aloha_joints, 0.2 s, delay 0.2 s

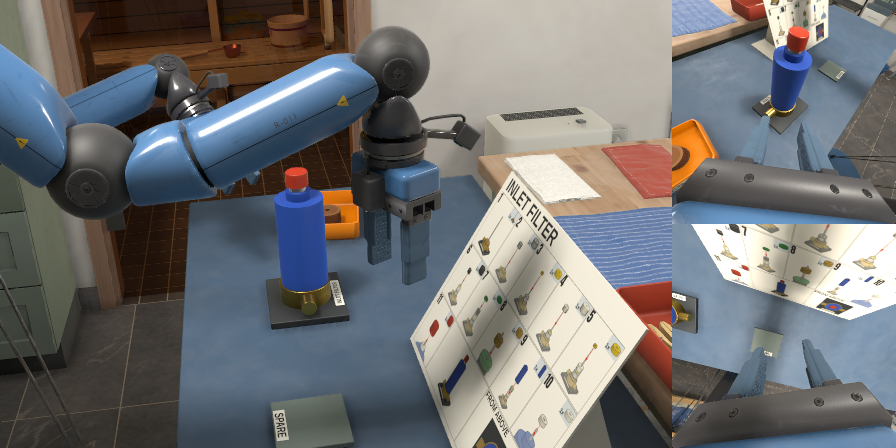R joints -3 36 76 0 -112 151, 630 -188 238, 0 0 -100, 52 -85 0, 51. L joints 35 -9 110 52 -93 101, 436 250 171, 50 -61 -61, -78 -63 0, 40. Torso joints 845. Base. Camera 527 -1035 695, 4 90 -43, 100 -7 -5
[0.610, -0.160, 1.921, 0.908, -1.628, 1.763, 0.42, -0.050, 0.626, 1.328, 0.001, -1.954, 2.642, 0.54, 0.845, 0.000, 0.000, 0.000]

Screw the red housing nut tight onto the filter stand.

done
